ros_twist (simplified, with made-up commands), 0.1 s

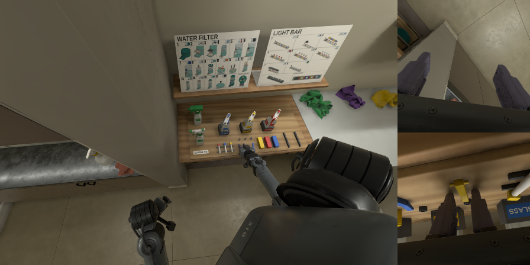R 196 -532 882, 50 -50 -71, 70 71 0, 24. L 310 91 1148, 0 0 -100, 0 100 0, 94. Base. Head -50 65. Camera 199 -47 1886, 28 -33 -90, -77 -64 0

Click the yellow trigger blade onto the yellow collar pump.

right_twist: {linear: {x: -0.001, y: -0.002, z: -0.003}, angular: {x: 0.00, y: 0.00, z: 0.00}}
right_gripper: {position: 0.000}
left_twist: {linear: {x: 0.000, y: 0.000, z: 0.000}, angular: {x: 0.00, y: 0.00, z: 0.00}}
left_gripper: {position: 0.094}
cmd_vel: {linear: {x: 0.000, y: 0.000}, angular: {z: 0.00}}
head: {pan: 0.00, tilt: 0.00}
